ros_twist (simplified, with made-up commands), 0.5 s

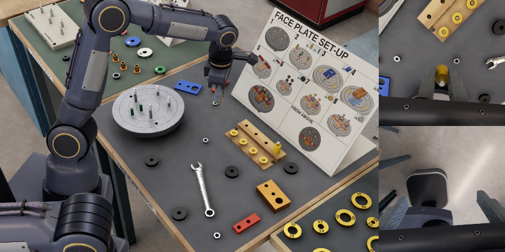R 398 -198 310, 0 0 -100, 0 -100 0, 110. L 356 524 157, 0 0 -100, 11 -99 0, 19. Base. Camera 650 -456 1046, -26 66 -70, 93 36 -1

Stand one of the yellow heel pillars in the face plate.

right_twist: {linear: {x: 0.000, y: 0.000, z: 0.000}, angular: {x: 0.00, y: 0.00, z: 0.00}}
right_gripper: {position: 0.110}
left_twist: {linear: {x: -0.257, y: 0.007, z: 0.033}, angular: {x: 0.00, y: 0.00, z: 0.00}}
left_gripper: {position: 0.000}
cmd_vel: {linear: {x: 0.000, y: 0.000}, angular: {z: 0.000}}
